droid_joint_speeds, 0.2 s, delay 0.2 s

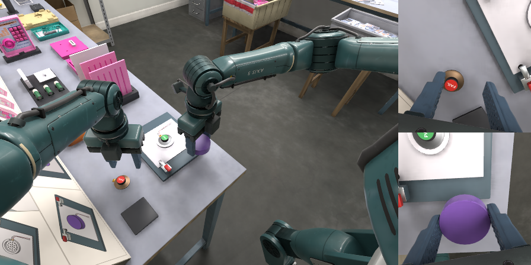R joints 66 14 -80 88 -113 92 -117, 442 -9 868, -1 0 -100, 15 -99 0, 58. L joints 90 28 -115 78 95 -66 4, 527 162 859, 0 0 -100, -71 -70 0, 50. Torso joints 420. Base. Camera 203 251 1328, 44 -47 -76, -70 -71 4

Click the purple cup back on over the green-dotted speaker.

[0.15, -0.58, 0.13, -1.26, -0.01, -0.12, -0.39, 0.57, 0.02, 0.04, 0.01, 0.04, 0.00, -0.02, -0.01, 0.54, -0.012, 0.000, 0.000, 0.00]
